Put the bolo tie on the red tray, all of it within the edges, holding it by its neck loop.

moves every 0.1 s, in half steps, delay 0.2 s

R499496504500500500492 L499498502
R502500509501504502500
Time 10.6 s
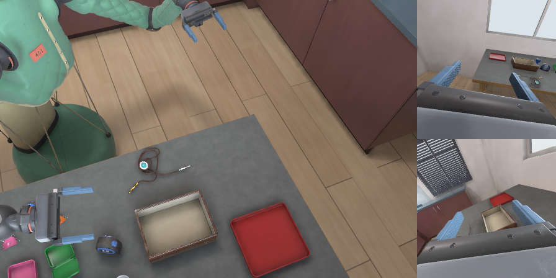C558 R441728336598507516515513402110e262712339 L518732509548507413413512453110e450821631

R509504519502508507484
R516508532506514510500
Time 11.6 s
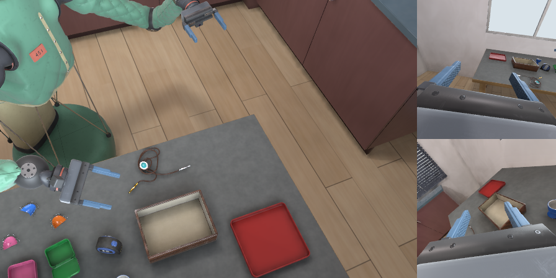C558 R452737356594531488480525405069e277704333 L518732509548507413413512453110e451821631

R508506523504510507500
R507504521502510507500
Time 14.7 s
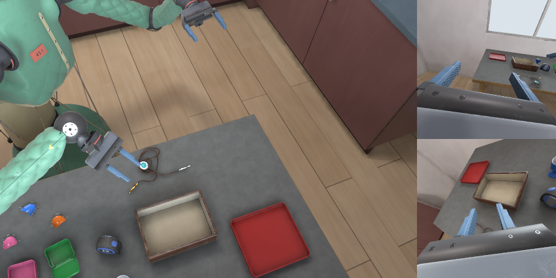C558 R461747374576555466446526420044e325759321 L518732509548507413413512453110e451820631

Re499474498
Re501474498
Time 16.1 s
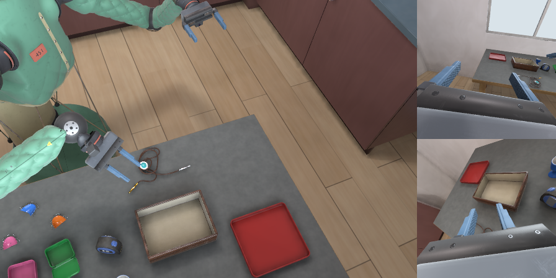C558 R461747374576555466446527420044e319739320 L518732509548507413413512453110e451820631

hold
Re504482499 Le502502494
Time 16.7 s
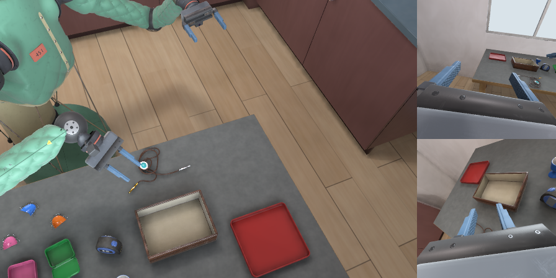C558 R461747374576555466446527420044e318734320 L518732509548507413413512453110e451821631

hold
Re506480502
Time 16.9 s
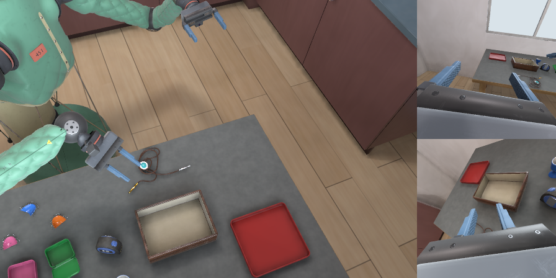C558 R461747374576555466446527420044e318732320 L518732509548507413413512453110e450821631

hold
Re506478502
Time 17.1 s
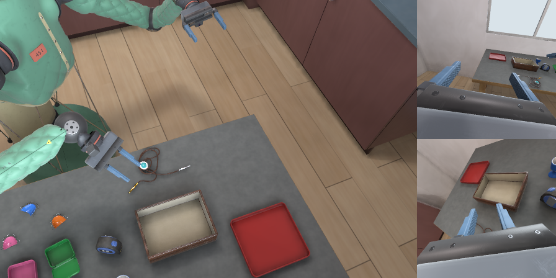C558 R461747374576555466446527420044e317731320 L518732509548507413413512453110e450821631

hold
Re506480502
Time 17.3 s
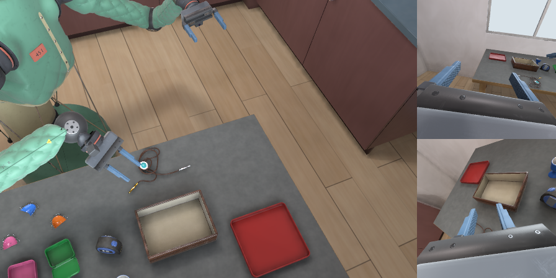C558 R461747374576555466446526420044e317729320 L518732509548507413413512453110e450821631

hold
Re508482502
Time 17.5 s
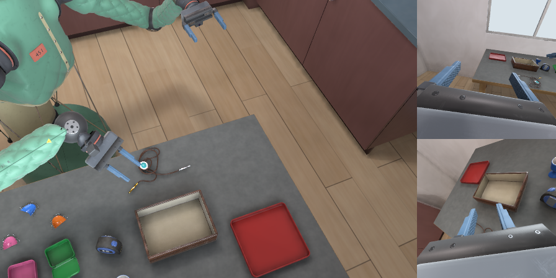C558 R461747374576555466446527420044e317727320 L518732509548507413413512453110e450821631

Re506478502
hold
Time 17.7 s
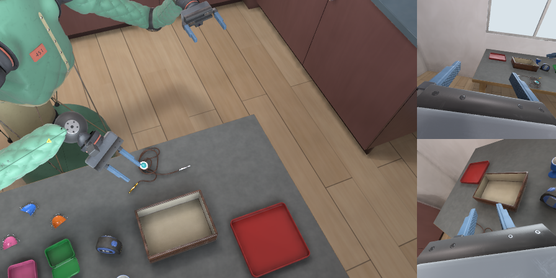C558 R461747374576555466446527420044e317725320 L518732509548507413413512453110e450821631

Re506480502
Re504476501
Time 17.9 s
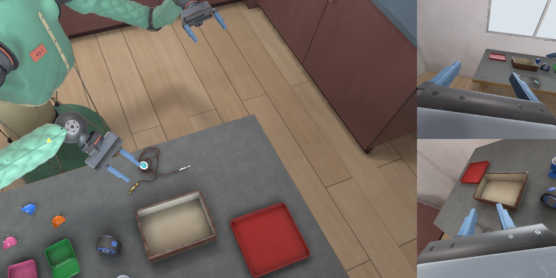C558 R461747374576555466446527420044e316723320 L518732509548507413413512453110e450821631

Re504476501
Re506478502
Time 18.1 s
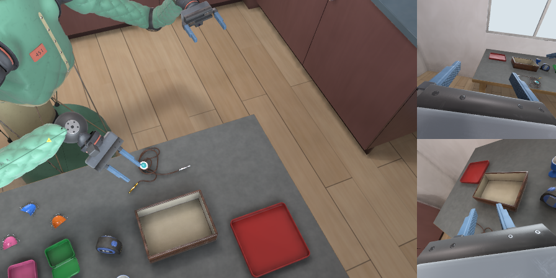C558 R461747374576555466446527420044e316722320 L518732509548507413413512453110e450821631

Re506478502
Re509472505
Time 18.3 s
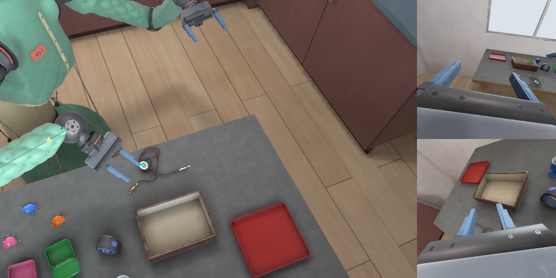C558 R461747374576555466446527420044e316719321 L518732509548507413413512453110e450821631

Re507472504
Re505472504
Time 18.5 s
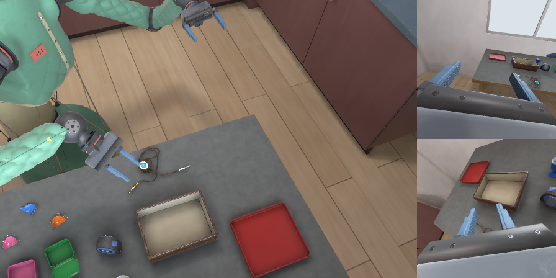C558 R461747374576555466446527420044e315717321 L518732509548507413413512453110e450821631

hold
Re508482502
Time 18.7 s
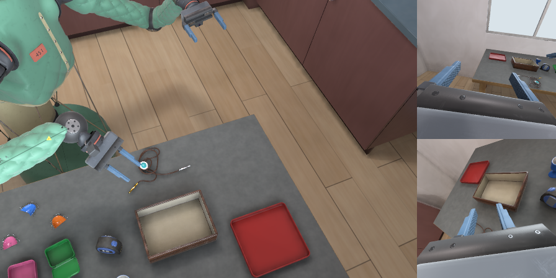C558 R461747374576555466446527420044e315715321 L518732509548507413413512453110e450821631

hold
hold
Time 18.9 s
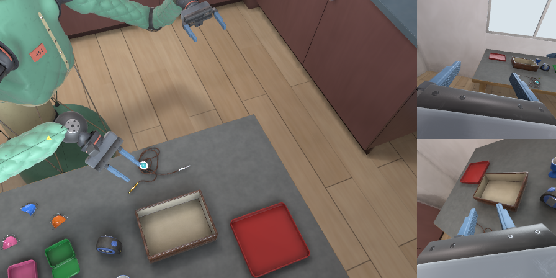C558 R461747374576555466446527420044e315713322 L518732509548507413413512453110e450821631

R499498504500502500495
R502502513501506504500e534486499
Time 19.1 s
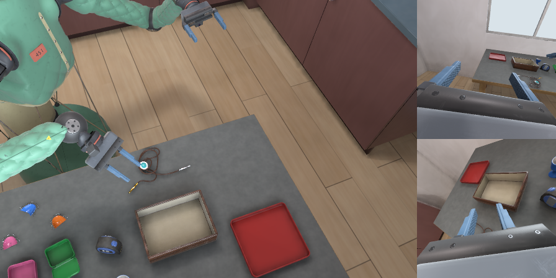C558 R461747374576555466446527420044e315712322 L518732509548507413413512453110e450821631

R509508527504510509490e562476501
R520518547508518515500e603462504
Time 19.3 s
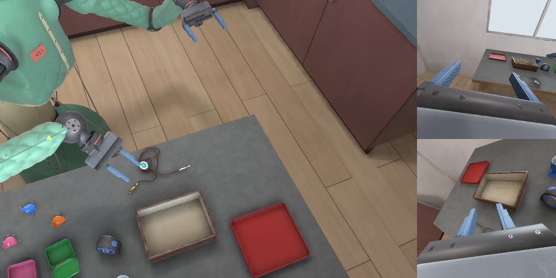C558 R461747374576555466445527421044e315712322 L518732509548507413413512453110e451821631

R527526560510524517495e631444514
R527532566510528522500 L499498504
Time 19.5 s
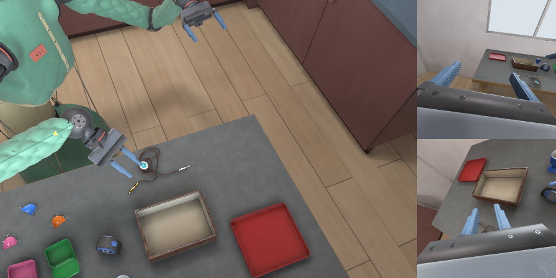C558 R463749378572559463440526424034e321710322 L518732509548507413413512453110e450821631

R526534568512530522495
R525538565512528522500
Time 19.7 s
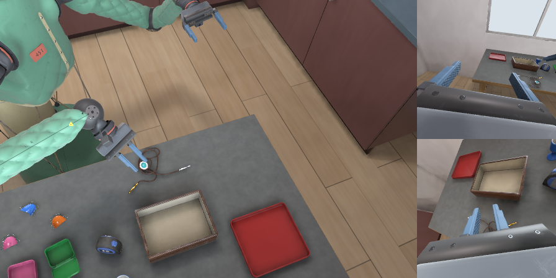C558 R465752383566564460434525429029e333704323 L518732509548507413413512453110e450821631

R524542561512528522495 L498496501
R521548556512528522500
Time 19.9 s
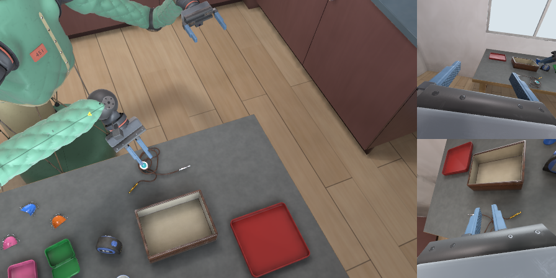C558 R469757391553572456422521441024e348697326 L518732509548507413413512453110e451821631

R521556552512528522500e618484546
R517564542510528522500e606496543
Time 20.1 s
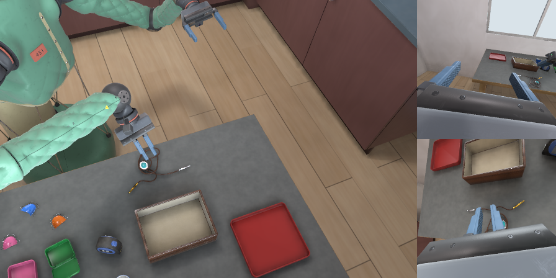C558 R471762397542578455415517450019e361693331 L518732509548507413413512453110e451821631

R514566531510528522500e592510536
R507564519511524520500
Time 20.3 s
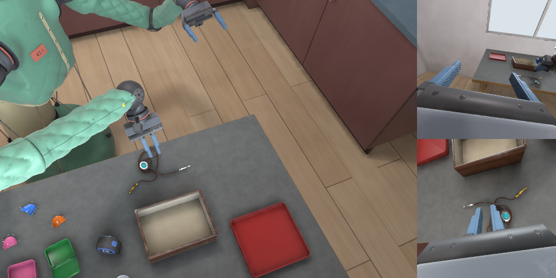C558 R474768403531583454409511460019e374691335 L518732509548507413413512453110e451821631

R502550507508520515500
R496534499506514510500
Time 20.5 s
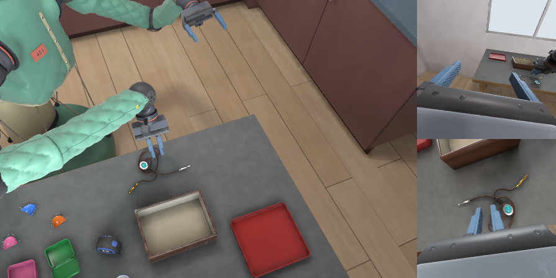C558 R475776406519587455405505470019e383691339 L518732509548507413413512453110e451821631

R497520497505508505500
R499508498
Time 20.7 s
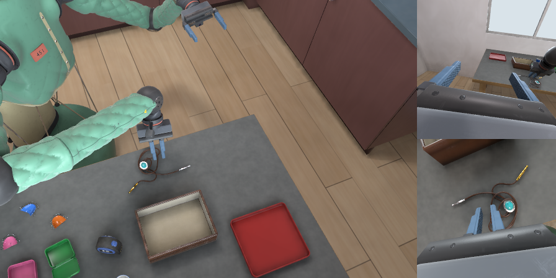C558 R476780406513589456403502475019e388694341 L518732509548507413413512453110e451821631

hold
hold
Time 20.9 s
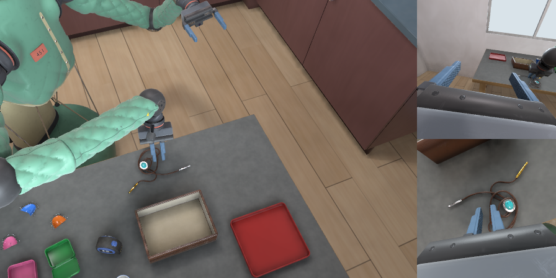C558 R475783406509590457402500479019e389695341 L518732509548507413413512453110e450821631

hold
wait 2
R496496499 L498496501
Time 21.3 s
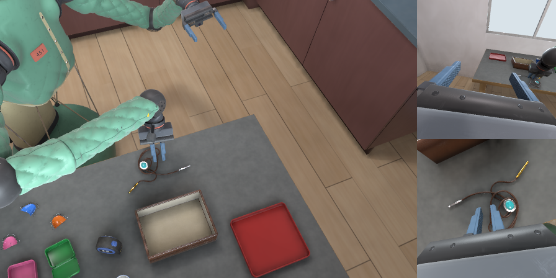C558 R476783406509590457402500479019e389696341 L518732509548507413413512453110e450821631

hold
R496496499
L498498499
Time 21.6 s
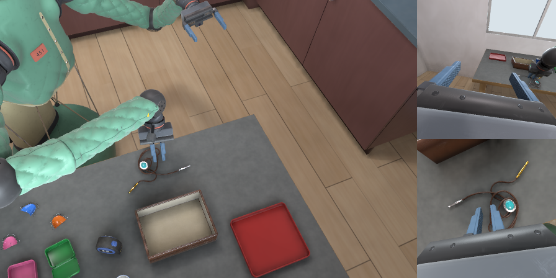C558 R476783406509590457402500479019e389696341 L518732509548507413413512453110e450821631

hold
hold
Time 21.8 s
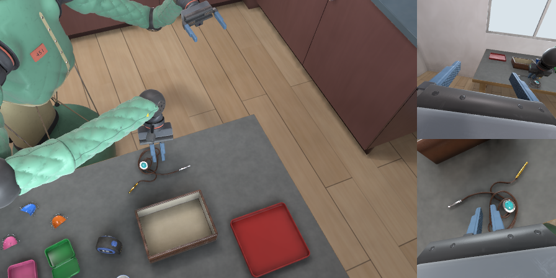C558 R475783406509590457402500479019e388696341 L518732509548507413413512453110e450820631

R498502501
R498506501
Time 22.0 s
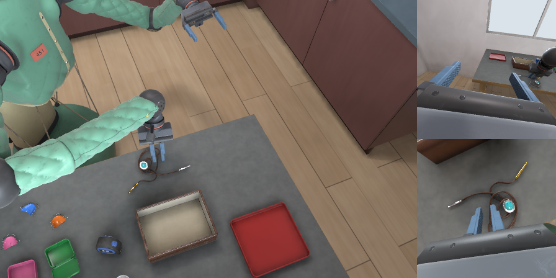C558 R475783406509590457402500478019e388696340 L518732509548507413413512453110e450821631

R496508501
R496506499
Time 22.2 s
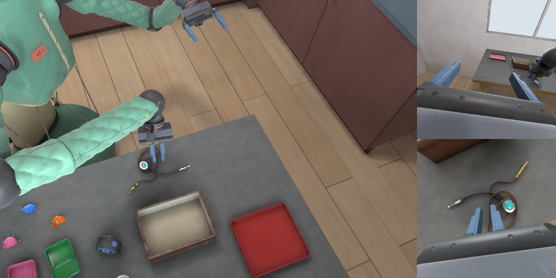C558 R475783406509590457402500479019e388696340 L518732509548507413413512453110e450821631

R496506499
R498506499
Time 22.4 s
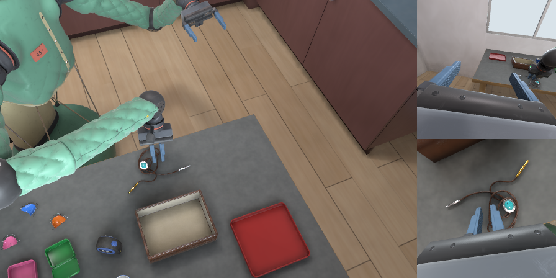C558 R475785406509590457402500478019e389696340 L518732509548507413413512453110e450821631

R498508501
R496508501
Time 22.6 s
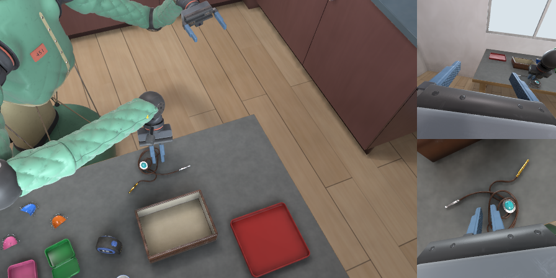C558 R475786406509590457402500478019e389697340 L518732509548507413413512453110e450821631

R496506501
R498506499
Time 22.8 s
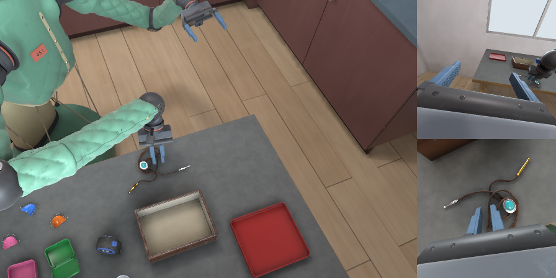C558 R475787406509590457402500478019e389697340 L518732509548507413413512453110e450821631

R498506499
R498508499
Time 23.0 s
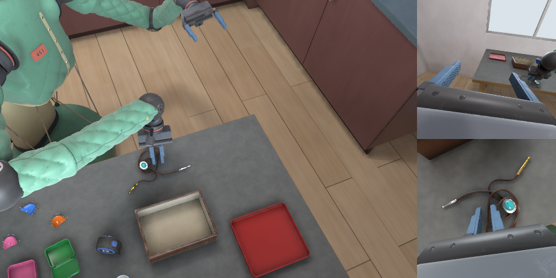C558 R475788406509590457402500478019e389698340 L518732509548507413413512453110e450821631

R498506501
R498504501
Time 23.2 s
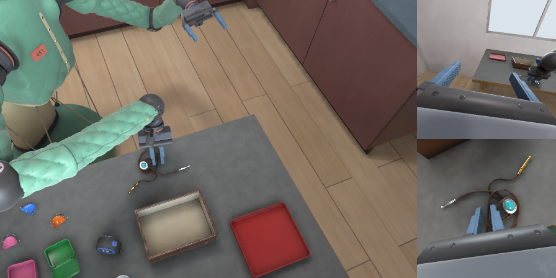C558 R475789406509590457402500479019e389699340 L518732509548507413413512453110e450821631

R498504499
R498506499
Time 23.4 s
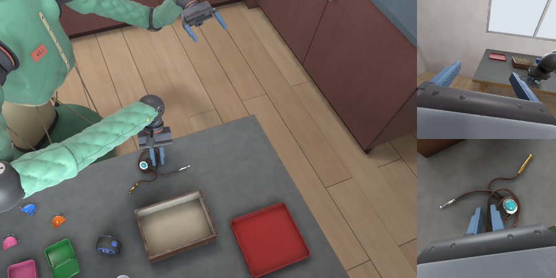C558 R474790406509590457402500479019e390699340 L518732509548507413413512453110e450821631

R498498499
hold
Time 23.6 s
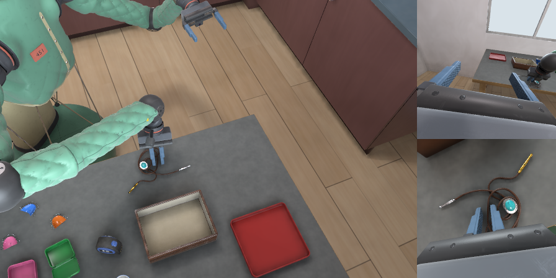C558 R474790406509590457402500479019e390699340 L518732509548507413413512453110e450821631

hold
hold
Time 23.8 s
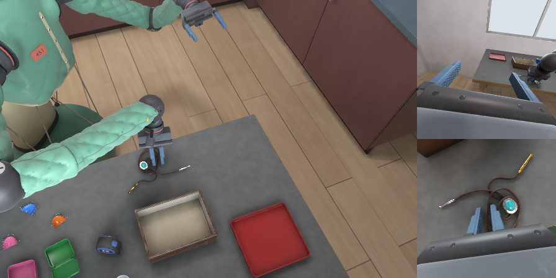C558 R474790406509590457402500478019e390699340 L518732509548507413413512453110e450821631

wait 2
R498498499500500500497
R498498499500502500496
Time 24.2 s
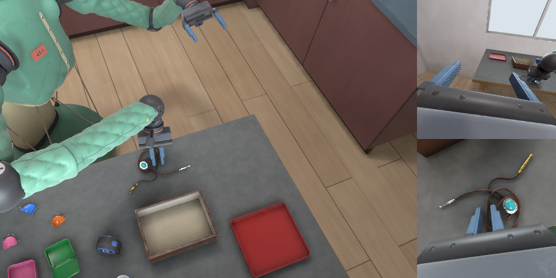C558 R474790406509590457402500478019e390699340 L518732509548507413413512453110e450821631

R498498499500502500497
R498498499500500500500
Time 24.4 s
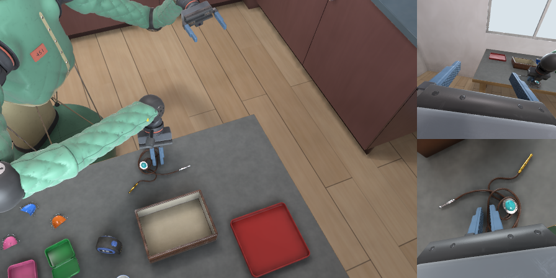C558 R474790406509590457402500478016e390699340 L518732509548507413413512453110e450821631

R498498499500500500497
hold
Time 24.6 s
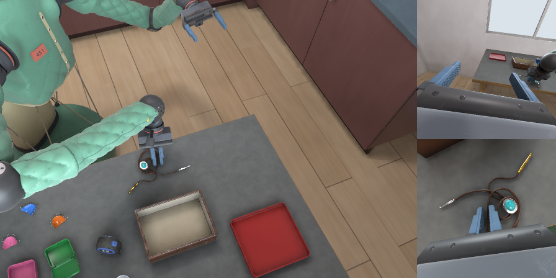C558 R474790406509590457402500479013e390699340 L518732509548507413413512453110e450821631

R500498500500500500497
hold
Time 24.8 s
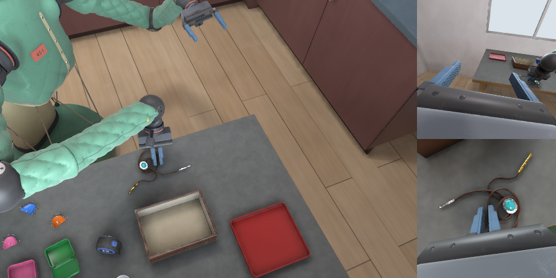C558 R474790406509590457402500479010e390699340 L518732509548507413413512453110e450821631

R498498499500500500497
hold
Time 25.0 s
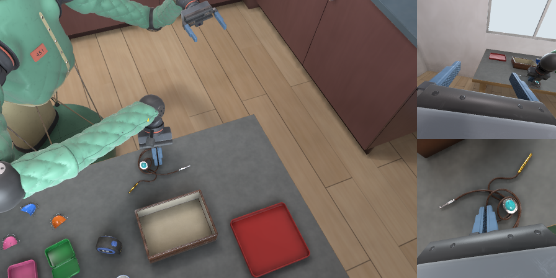C558 R475790406509590457402500479004e390699340 L518732509548507413413512453110e450821631

R498492499
R498478499
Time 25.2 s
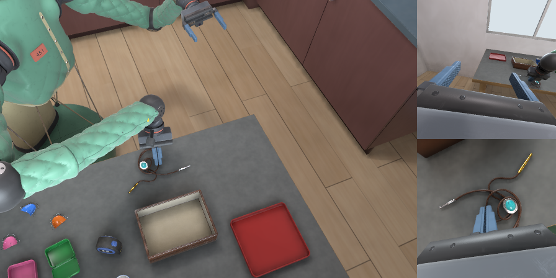C558 R475790406509590457402500479002e390699340 L518732509548507413413512453110e450821631

R498458499498498499500
R500438500498496499508
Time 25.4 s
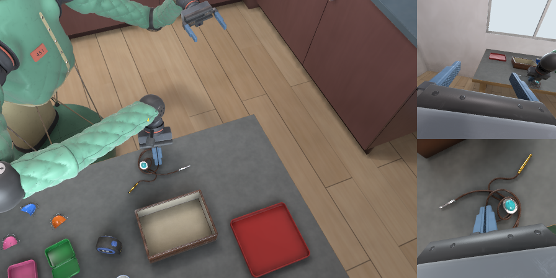C558 R475789406509590457402500479002e390699340 L518732509548507413413512453110e450821631

R502418499499496498500e486468504
R505406497499492498508e482462505
